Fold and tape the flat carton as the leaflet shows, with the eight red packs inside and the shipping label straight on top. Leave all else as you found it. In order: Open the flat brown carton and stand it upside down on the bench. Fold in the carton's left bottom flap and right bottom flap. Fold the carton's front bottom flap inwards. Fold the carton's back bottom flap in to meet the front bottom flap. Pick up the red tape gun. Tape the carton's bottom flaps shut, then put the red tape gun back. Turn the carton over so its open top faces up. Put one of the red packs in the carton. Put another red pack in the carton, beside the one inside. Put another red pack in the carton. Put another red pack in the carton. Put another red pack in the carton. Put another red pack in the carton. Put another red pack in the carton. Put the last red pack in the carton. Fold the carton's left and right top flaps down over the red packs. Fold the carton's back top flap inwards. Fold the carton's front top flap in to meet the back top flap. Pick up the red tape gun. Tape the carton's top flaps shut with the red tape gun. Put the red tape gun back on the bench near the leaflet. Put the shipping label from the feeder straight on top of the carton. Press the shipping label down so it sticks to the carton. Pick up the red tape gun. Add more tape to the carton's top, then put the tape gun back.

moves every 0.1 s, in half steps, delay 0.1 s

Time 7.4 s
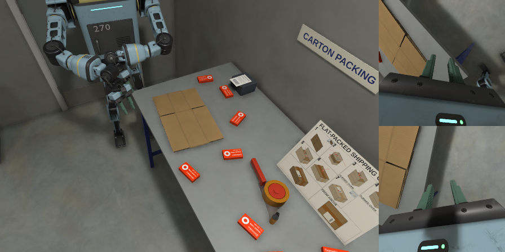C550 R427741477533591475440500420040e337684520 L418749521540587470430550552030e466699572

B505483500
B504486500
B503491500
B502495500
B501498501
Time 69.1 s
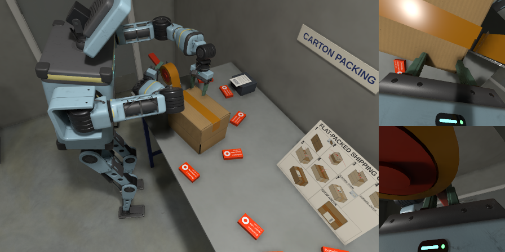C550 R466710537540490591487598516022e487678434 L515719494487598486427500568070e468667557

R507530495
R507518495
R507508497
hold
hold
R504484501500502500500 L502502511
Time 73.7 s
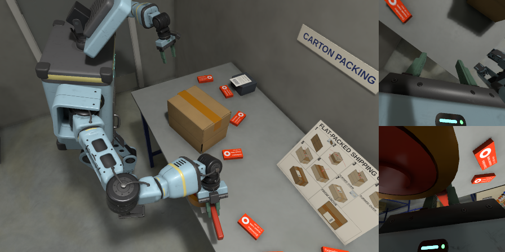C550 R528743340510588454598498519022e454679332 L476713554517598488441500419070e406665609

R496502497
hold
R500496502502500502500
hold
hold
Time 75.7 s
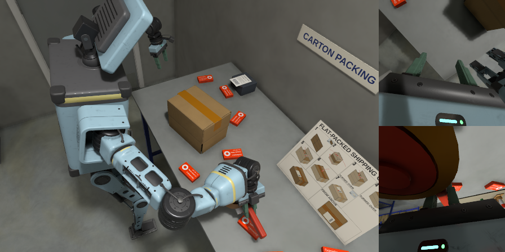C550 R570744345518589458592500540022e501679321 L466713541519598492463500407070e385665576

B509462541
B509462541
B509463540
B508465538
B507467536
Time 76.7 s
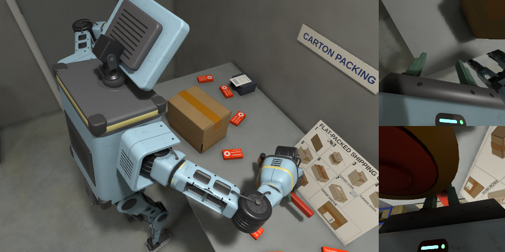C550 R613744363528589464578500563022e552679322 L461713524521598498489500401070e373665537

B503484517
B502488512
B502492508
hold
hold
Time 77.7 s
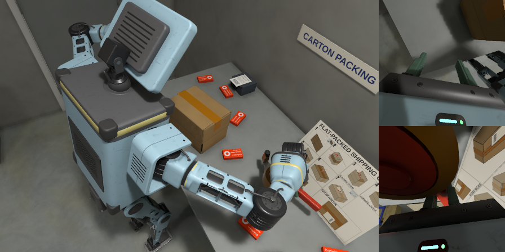C550 R619744367530589466575500566022e560679323 L460713522521598499493500400070e372665531

hold
R498514499
R498534496
R498556493
R498566493
R498564496502502501500
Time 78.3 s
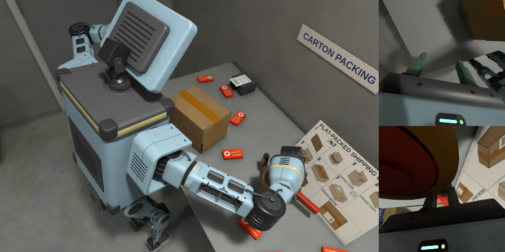C550 R619753366530589465575500566022e560682324 L460714522521598499493500400070e372665531

R498552499
R497540500
R497534500500498500534
R500518500
R499504502502500501500
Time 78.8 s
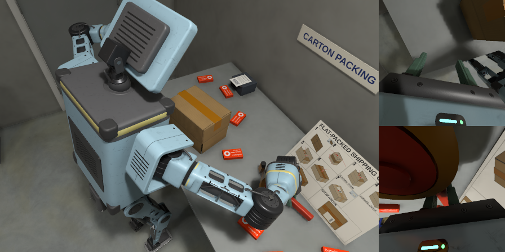C550 R618765365530589465576500565024e560686326 L460713522521598499493500400070e372665531

hold
hold
hold
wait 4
R498502499
hold
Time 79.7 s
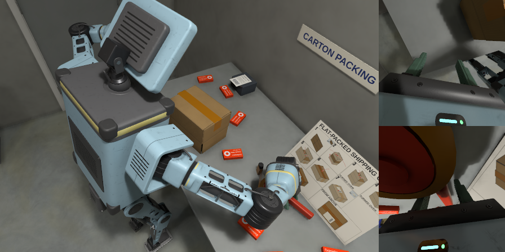C550 R618766366530589466576500565056e560686326 L460714522521598499493500400070e372665531

hold
hold
R499482502
R496460505
R495432509
R492416509
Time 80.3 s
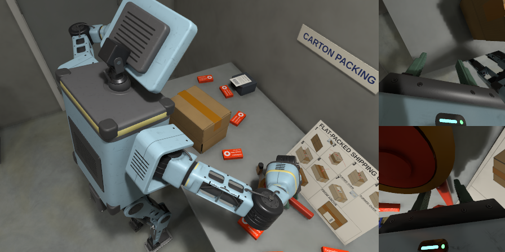C550 R617760366530589466576500565056e560684324 L460713522521598499493500400070e372665531

R492426509
R495450506
R497476503
hold
hold
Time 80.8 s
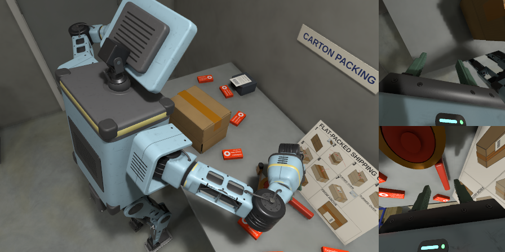C550 R616746368530589466576500565056e559680322 L460714522521598499493500400070e372665531

hold
B496500499
B485500498
B473501496
B471501496
B482500498
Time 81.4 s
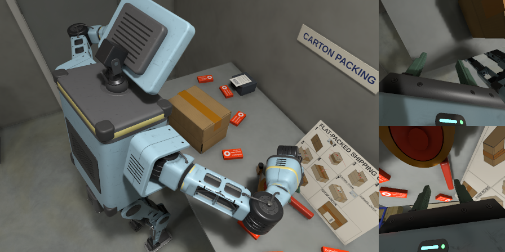C550 R612747364529589465576500565056e555680318 L457714519520598498493500400070e368665528

hold
hold
hold
hold
hold
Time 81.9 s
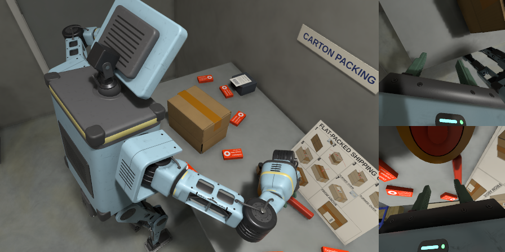C550 R609747360529589465576500565056e551680315 L454714516520598498492500400070e365666525

hold
hold
hold
hold
R488498511508500507524 L514498496504498501510
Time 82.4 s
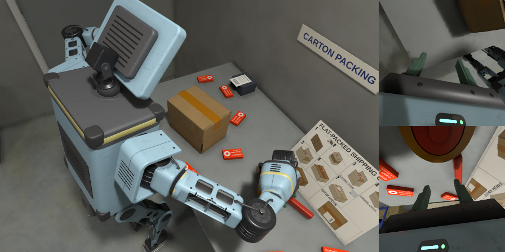C550 R608746359529589465576500564056e551680315 L453714515521598498492500400070e365665525

R474496530517500514500 L536500494508500499500
R455494556530500526500 L569500488505510485500
R434490580544500538500 L591498480493522468500
R417484600554500544500 L582494475479534451500
R409480609560498549500 L562492477467542437500
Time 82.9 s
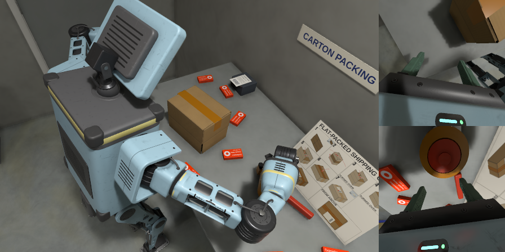C550 R599745370512598485577500564080e551680314 L466713512531595498485502401080e373666527

R410478605558498550500 L543490481463544436500
R421478595553500546500 L533488486466540442500
R427478591550500543500e499508502 L529492488468536446500e488548492
R430476585548500539500 L526502488469534447500
R432474582547500538500 L523512488471534448500
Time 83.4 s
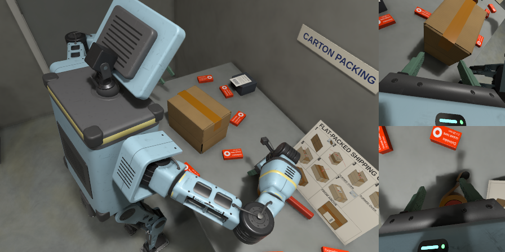C550 R576739397471589534576500565080e550682314 L478711507564561454448491415080e366675525

R424472588550500543500 L522534490472532452500
R417468600558498550500 L523568488474530457500
R418466598558498550500 L519574490483520467500e546594487
R426466589555500547500 L511556494492510482500e528574482
R443472567544502535500 L503528497498504493500e510538488
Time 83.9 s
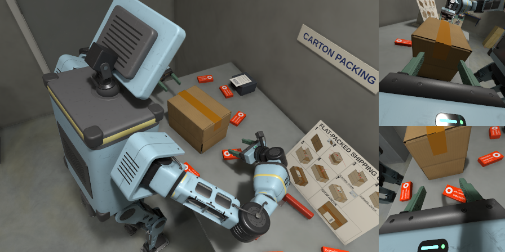C550 R556731421442546567576500565080e550692318 L484723505565520426425498434080e376696524

R463480542529502522500
R480492523514500512500e491534513
Re493518508
R499502502502500501500
hold
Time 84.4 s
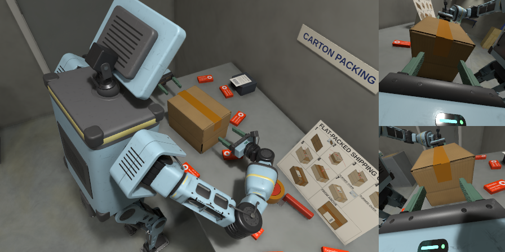C550 R547727432436518575576500565080e547702323 L485727504564517425424500435080e378700522

hold
L500500500
hold
L502500501
hold
hold
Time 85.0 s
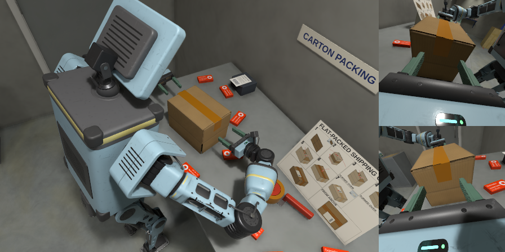C550 R547727432436517575576500565080e547703323 L485727504564518425424500435080e378701522

R495512509500498500500 L507512492e502516494
R490528518e493532520 L513528482500498500500e508532488
R485546529500496500500 L522546471499496502500e513548479
R482552537 L527550468500496500500e517548477
R481540534500498500500 L525540471e516534485
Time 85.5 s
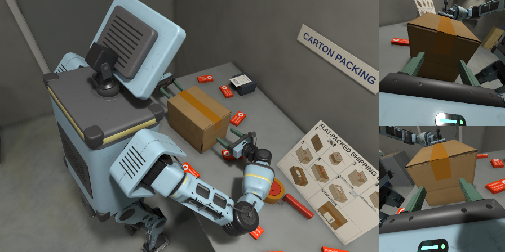C550 R545732435435517574575500566080e546708327 L488732501565518426425500434080e379707520

R482524524 L520522477500498500500e514516493
R483508520 L518510479
R483504520 L517504480
R484504518 L514504483
R488502514 L512500486
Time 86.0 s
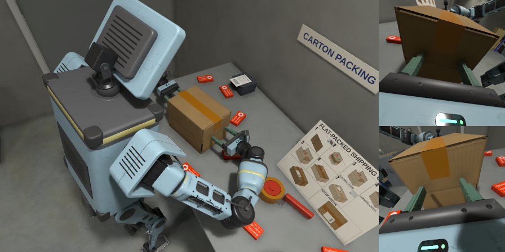C550 R540738443434517573574500567080e545712333 L493738494566517427426500433080e384712517

R493500508 L508500491
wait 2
R492500506 L507500492
R491498508
R491494508 L508494491
R491488508499498502500 L508488491499498502500
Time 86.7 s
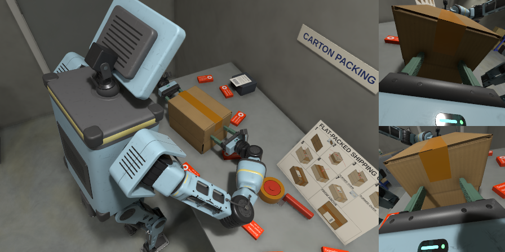C550 R539739444435518574575500566080e545713334 L494738493565518426425500434080e385713517

R489478506495498506500 L508478491493498505500
R488470508491500511500 L507470492489498509500
R488464508486500517500 L508464494484498515500
R489462506481500526500 L509462492478498523500
R488464508470500538500 L509462492468498534500
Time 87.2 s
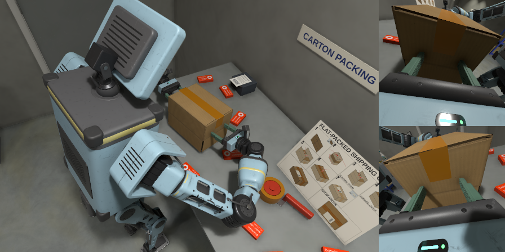C550 R539732444433518572574513566080e548709334 L494732493564517425426487434080e385709519

R485466508464502548500 L508464494458498543500e516494506
R485470508459504557500e500508513 L510470495449498551500e518510497
R485478508454504563500e488526514 L510478495443496554500e516522490
R485488508454506563500e485528511 L508488494445494555500e512526486
R484496510457508563500e482532506 L507498495446492554500e507532480
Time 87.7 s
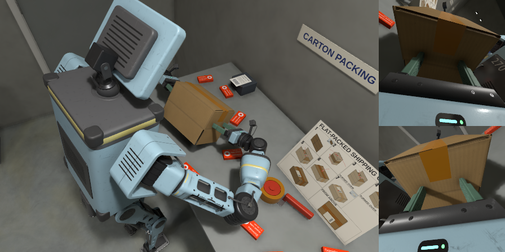C550 R538725444429510570556567548080e547711335 L495724494558509419444433452080e388711518

R484506510457510563500e475538502 L508508494447490555500e503534479
R484510510455512562500e473538498 L508514494448490558500e499530480
R485510508455512562500e477530493 L508514494449490556500e494524482
R487512510453514560500e481522489 L508516494450488558500e490518487
R487510510453514560500e486514485 L508516494453488560500e488512490
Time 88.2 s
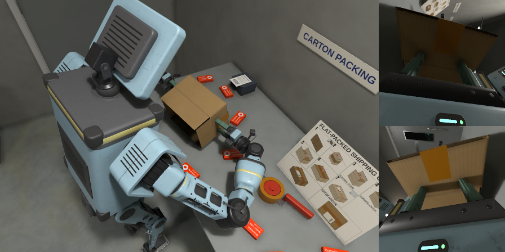C550 R537727445434501575516598512080e542718334 L495726495562500421484402488080e388718514

R485510508452514559500e489508482 L505516494455490562500
R488512508449514559500e497496482 L505518494455490564500e488492505
R488514508449514559500 L505520494457492566500e492494503
R488518508450512558500e503490490 L505522494458494564500e498488509
R489520509450512555500e505490497 L505524494461496564500
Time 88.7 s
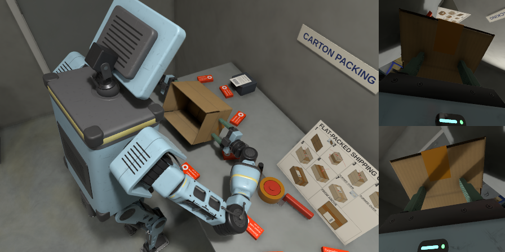C550 R536731445444506582458584465080e541717327 L495730497569504428542416535080e384717514

R488522511449510556500e513484503 L505528494460498565500
R489526509449508559500e518480510 L504532493458500567500
R489534509450506558500 L505538491458502564500
R491534511456506552500 L505538491462502557500
R492536509466504542500 L503540490469502545500
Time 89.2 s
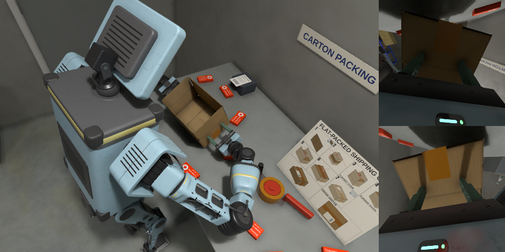C550 R535739445443517581425530441080e544712329 L495739498565515425575470559080e388712518

R494534510477502533500e493522520 L505538488477502533500e526516491
R495532509483502523500e489524519 L505534488483502523500e522522487
R493530508490504515500 L503530487490502515500e519516490
R492520509495504509500 L503520487493502508500e512508495
R494514510 L505514488
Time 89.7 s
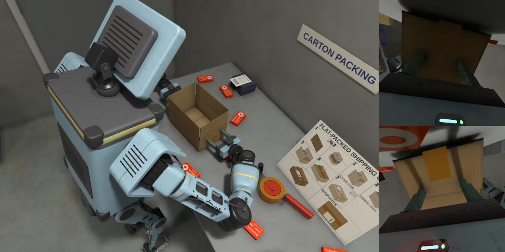C550 R535747445440518578421502438080e543716332 L495747498561518423579498562080e392715516

R495506509 L506508487
R494502510
hold
hold
R500500494499506502500 L497506503502504501500
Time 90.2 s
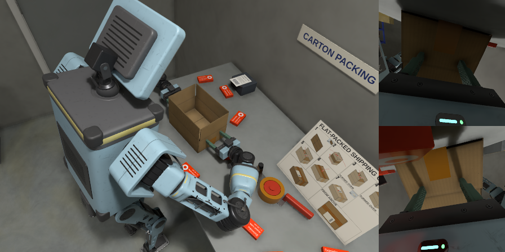C550 R535749445439517578421500438080e543717333 L495748498561516422579499562080e392716515

R504498477499510502500 L492506519502508501500
R514488456500514500500e484494442 L485500542502508501500
R520472446501514498500e485482432 L477494557502510501500
R518442455 L475482557500510500500
R513416472500504500500 L480462551500508500500
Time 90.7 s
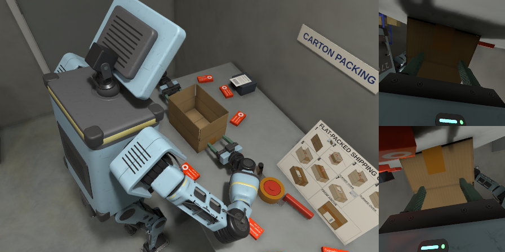C550 R538745436447517583416500446080e540715323 L491748507555517418583500556080e396714517

R510422485 L482428540
R505448491 L486396525
R501474496 L491374513
R501492498 L496368507500500500494e473446525
L499372502e480446523
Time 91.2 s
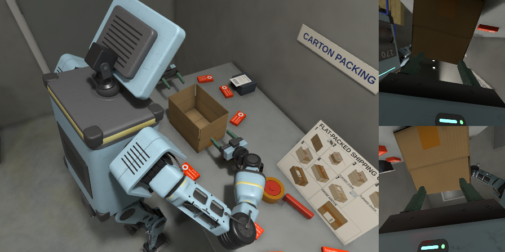C550 R539731433448517583415500447080e542706315 L488723515553518417584500554079e393705522

L500388500e488456516
L500418500e495470512
L500448500
L500478500
hold
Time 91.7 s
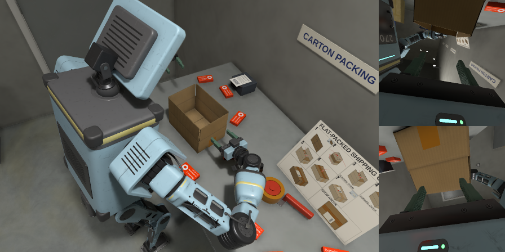C550 R540731433447517583415500447080e543706316 L488700515553518417584500554074e389694526

L500500500
hold
L500500500 B501499499
B505496494
B513489483
B522480471
B529473462
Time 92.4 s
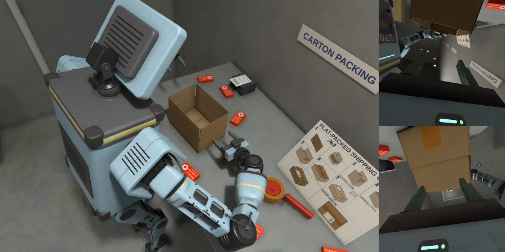C550 R544730429450518585414500449080e545706310 L495700513550517415586499551074e402694528

B533468457
B534467455
B532470458
B527475464
B520481472
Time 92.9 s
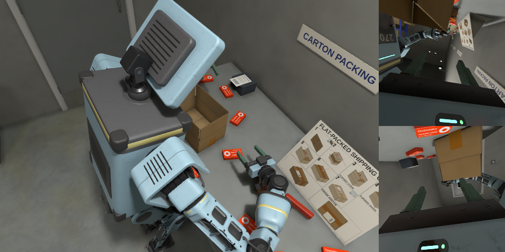C550 R571731411463517591407500462080e553706295 L534700501537518409592500538074e439694529

B512489484
hold
hold
hold
hold
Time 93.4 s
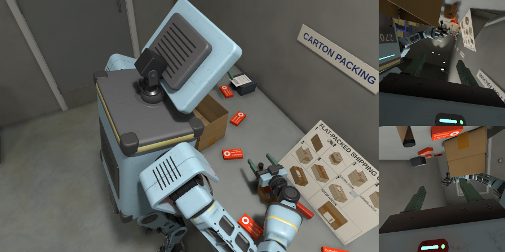C550 R579731403468517593406500467080e555706288 L547700495532518407594500533074e454694528

hold
hold
hold
hold
R509504487494496495494 L505512498507504499500
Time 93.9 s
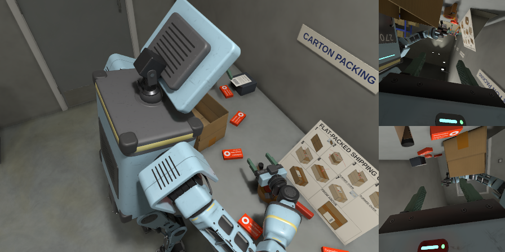C550 R579730403468517593406500467080e555706288 L547700495533517407594500533074e454694528

R521510468489492487500 L512526495520512497500
R542518441479486476500 L523548490537522494500
R557524417469478464500 L533568488554530492500
R570528399464474456500 L542584488564536490500
R578532389459472454500 L546592490571540489500
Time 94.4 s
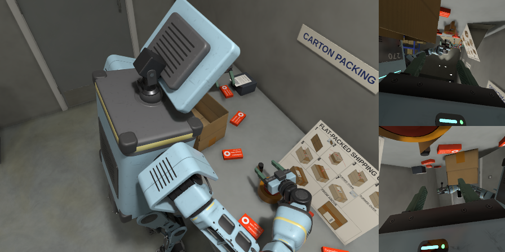C550 R589735389463541583412513454074e558697287 L553712493518545413598487513074e470692525

R581532384457470453500 L548594491574542489500
R583530383458470451500 L548592494575542490500e579472465
R583530383458472451500 L549590496575540490500e572476461
R586528382458472451500 L552586500574540487500e567484458
R588526383458470451500 L550578499569540489500e560492454
